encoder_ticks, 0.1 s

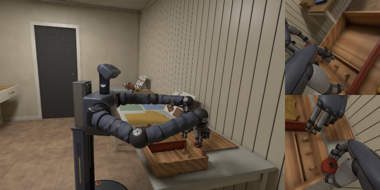R joints 83 36 -59 61 96 -83 -45, 662 -231 156, 3 -2 -100, 40 92 0, 38, tips 16 20 125, 24 73 126, 6 72 125, -10 43 56, -22 42 51. L joints 93 3 -81 49 115 -75 -52, 603 -85 141, 0 0 -100, 11 99 0, 65, tips 15 -7 124, 23 -87 125, 6 -87 125, -10 -40 66, -22 -39 60. Torso joints 571. Base. Camera 414 -1128 605, -8 97 -21, 99 9 4
2996,2462,1379,2740,3141,1102,1538,38,16,20,125,24,73,126,6,72,125,-10,43,56,-22,42,51,3106,2084,1124,2604,3356,1194,1454,65,15,-7,124,23,-87,125,6,-87,125,-10,-40,66,-22,-39,60,571,0,0,2048

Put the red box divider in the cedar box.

2983,2472,1380,2768,3136,1119,1541,22,16,30,122,24,69,125,6,68,124,-10,44,55,-21,42,51,3112,2212,1123,2804,3328,1238,1589,66,15,-6,124,23,-87,125,6,-88,125,-10,-40,66,-21,-39,60,571,0,0,2048
